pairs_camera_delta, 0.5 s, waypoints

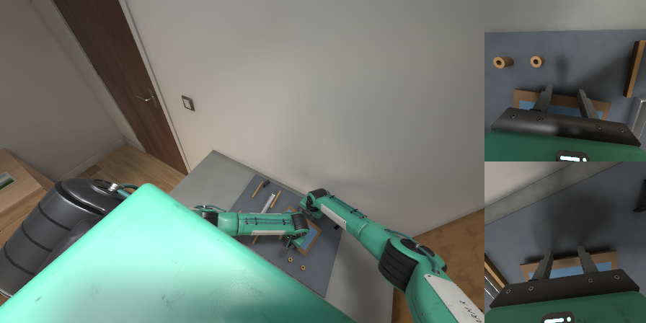R 340 285 930, 4 61 79, 72 53 -44, 50. L 214 389 849, -4 67 74, -72 -53 45, 50. Base. Head 32 50. Camera 934, 0 -64 -77

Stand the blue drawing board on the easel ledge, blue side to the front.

R: position x=-4 y=+12 z=+12 rotation rx=-0.3 ry=-0.5 rz=+0.0 grip=-1 | L: position x=+2 y=+8 z=+12 rotation rx=+0.5 ry=-0.1 rz=-0.6 grip=-1 | base forward=+0 left=+0 turn_left=+0.0
